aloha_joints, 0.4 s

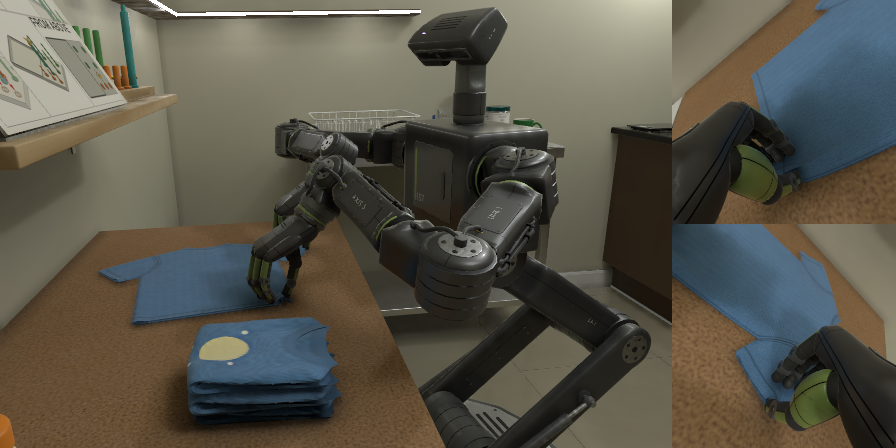R joints 92 41 -87 142 -123 98 -82, 366 -108 817, 2 0 -100, 100 -2 2, 18, tips 15 23 125, 21 56 126, 4 57 126, -12 56 122, -28 60 109. L joints 76 42 -71 126 48 -95 75, 454 118 816, 5 -1 -100, -100 2 -5, 17, tips 14 -28 125, 21 -59 125, 4 -60 125, -12 -58 122, -27 -61 109. Torso joints 231. Base. Camera 599 948 1187, -28 -91 -29, -95 30 -2
[1.329, 0.728, -1.236, 2.201, 0.840, -1.655, 1.301, 0.17, 0.014, -0.028, 0.125, 0.021, -0.059, 0.125, 0.004, -0.060, 0.125, -0.012, -0.058, 0.122, -0.027, -0.061, 0.109, 1.604, 0.718, -1.512, 2.473, -2.152, 1.719, -1.427, 0.19, 0.015, 0.023, 0.125, 0.021, 0.056, 0.126, 0.004, 0.057, 0.126, -0.012, 0.056, 0.122, -0.028, 0.060, 0.109, 0.231, 0.000, 0.000, 0.000]

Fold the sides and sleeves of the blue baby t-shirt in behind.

[1.327, 0.725, -1.240, 2.193, 0.833, -1.649, 1.298, 0.01, 0.015, -0.037, 0.125, 0.021, -0.051, 0.126, 0.004, -0.052, 0.125, -0.012, -0.049, 0.122, -0.027, -0.053, 0.109, 1.598, 0.719, -1.520, 2.465, -2.168, 1.712, -1.434, 0.01, 0.015, 0.026, 0.125, 0.021, 0.047, 0.124, 0.004, 0.048, 0.125, -0.013, 0.047, 0.121, -0.028, 0.051, 0.109, 0.231, 0.000, 0.000, 0.000]
